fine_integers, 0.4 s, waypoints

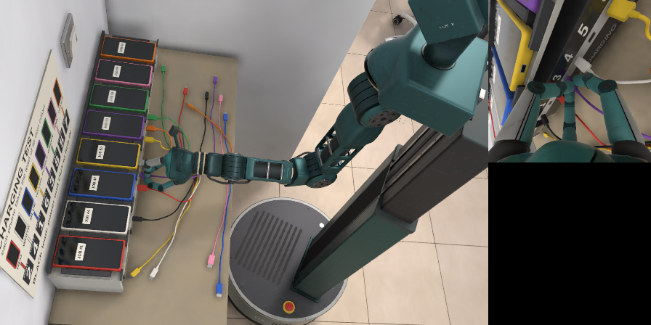R 512 241 65, 69 28 -66, -61 -26 -75, 4, tips 0 -1 145, 13 8 152, -13 8 152. Base. Camera 205 733 1228, 7 -49 -87, -89 -41 17
51157,24102,6523,-19754,13185,-6024,416,0,-76,14507,1321,763,15167,-1311,757,15204,0,0,0

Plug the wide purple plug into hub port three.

51989,24482,6414,-19729,13148,-6039,442,0,416,14187,-1165,-679,13529,1174,-684,13510,23,0,-3
